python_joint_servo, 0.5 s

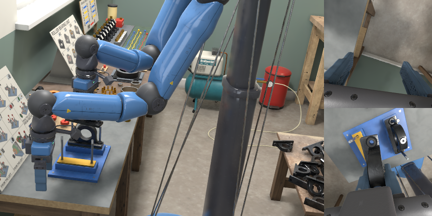R joints -43 23 90 0 -113 64, 438 112 206, 0 0 -100, -36 -93 0, 27. L joints 22 21 79 0 -100 -22, 532 398 130, 0 0 -100, 0 100 0, 94. Torso joints 781. Base. Camera 354 1441 832, -12 -90 -41, -99 9 9
right.servo_j([-0.742, 0.410, 1.562, 0.000, -1.975, 1.113])
right.gripper.move(0.027)
left.servo_j([0.384, 0.375, 1.376, -0.001, -1.751, -0.384])
left.gripper.move(0.094)
torso.move(0.781)
base.move(0.000, 0.000, 0.000)

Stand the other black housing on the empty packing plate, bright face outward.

right.servo_j([-0.784, 0.534, 1.272, 0.000, -1.808, 0.956])
right.gripper.move(0.000)
left.servo_j([0.383, 0.372, 1.382, 0.000, -1.753, -0.384])
